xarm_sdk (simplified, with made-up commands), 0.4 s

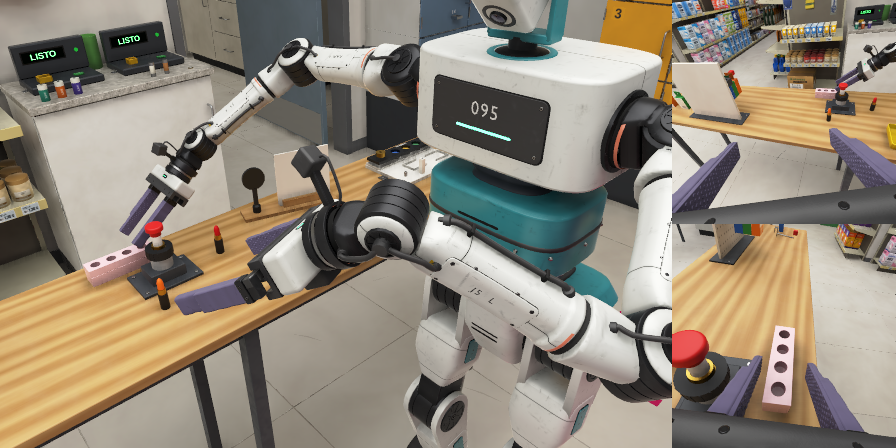R 499 -669 876, 78 0 -63, -1 -100 0, 62. L 574 -57 1130, 32 -80 -50, -93 -37 0, 128. Base. Camera 821 479 1531, -54 -67 -51, -77 64 -4
right.set_servo_cartesian([499.5, -668.6, 876.1, 179.9, -50.9, -0.3])
right.set_gripper_position(414)
left.set_servo_cartesian([573.6, -56.7, 1130.0, -179.9, -60.0, -68.1])
left.set_gripper_position(850)
base.move(0.0, 0.0, 0.0)

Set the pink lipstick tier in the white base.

right.set_servo_cartesian([515.0, -664.3, 846.0, 179.9, -50.9, 0.2])
left.set_servo_cartesian([573.6, -56.7, 1129.9, -180.0, -60.0, -68.1])
base.move(-0.1, 0.0, 0.0)
